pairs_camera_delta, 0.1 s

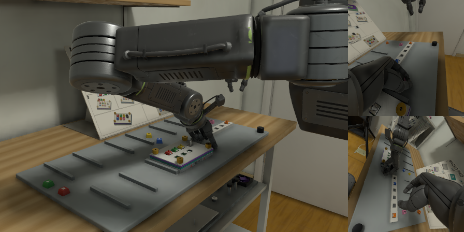R 191 -85 984, -2 96 30, -93 9 -36, 12, tips 13 22 104, 13 57 106, 5 36 62, -9 34 55, -18 33 50. L 110 77 893, 49 82 28, 10 27 -96, 2, tips 13 -31 104, 13 -54 106, 5 -37 60, -9 -34 53, -18 -33 48. Base. Camera 361, 3 -95 -30

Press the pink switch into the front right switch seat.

R: position x=+0 y=+0 z=+0 grip=+1 thumb thumb_x=+0 thumb_y=+1 thumb_z=+0 index index_x=-1 index_y=+0 index_z=+0 middle middle_x=+0 middle_y=+0 middle_z=+0 ring ring_x=+0 ring_y=+0 ring_z=+0 little little_x=+0 little_y=+0 little_z=+0 | L: position x=+0 y=+1 z=+0 rotation rx=-0.1 ry=+0.0 rz=+0.0 grip=-1 thumb thumb_x=+0 thumb_y=-6 thumb_z=-2 index index_x=+1 index_y=+8 index_z=-2 middle middle_x=+0 middle_y=+0 middle_z=-3 ring ring_x=+0 ring_y=+0 ring_z=-2 little little_x=+1 little_y=+0 little_z=-2
